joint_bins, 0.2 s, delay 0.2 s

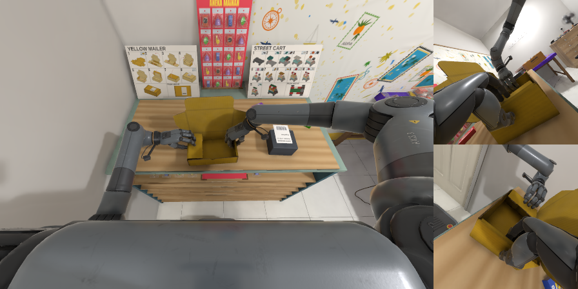R joints 68 52 -92 94 116 -38 -62, 509 -88 46, 0 -2 -100, -10 99 -2, 3, tips 16 36 123, 24 56 124, 6 56 123, -13 56 120. L joints 5 18 2 92 93 -83 -81, 489 135 77, 11 -62 -77, -12 76 -63, 34, tips 17 -23 122, 26 -72 125, 6 -74 124, -15 -71 121. Torso joints 775. Base. Head 0 58. Camera 116 1 675, 53 0 -85, 0 -100 0

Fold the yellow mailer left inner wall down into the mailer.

128 128 128 128 128 128 128 1 128 128 128 128 128 128 128 128 128 128 128 128 128 132 120 137 114 133 140 90 128 128 128 128 127 128 128 128 128 128 128 128 128 128 128 128 128 128
